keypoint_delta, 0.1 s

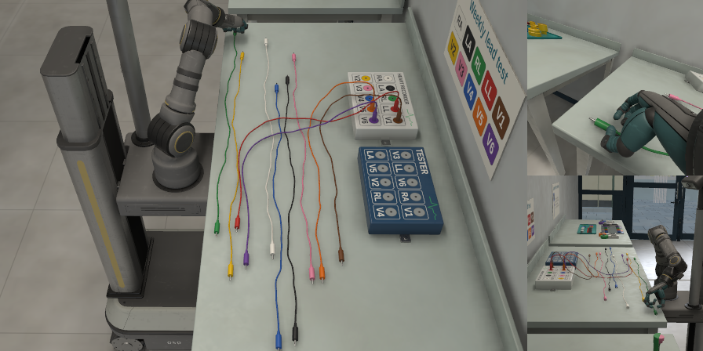R -105 1052 1692, 1 87 50, 100 0 -1, 7, tips 15 26 90, 15 53 91, 5 37 62. Base. Camera 1917, -1 72 69, 100 1 0

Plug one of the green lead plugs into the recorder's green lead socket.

R499516509506500500497500500t500502499i500496499m500500499 B500500500
